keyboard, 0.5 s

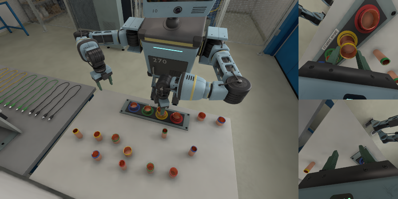R -276 578 622, 0 100 1, 73 -1 68, 65. L 68 645 485, -1 100 -1, 21 -1 -98, 49. Base. Camera 727, 0 75 66, 100 0 0

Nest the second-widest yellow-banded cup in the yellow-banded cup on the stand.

L> d8 f4 w6 x9
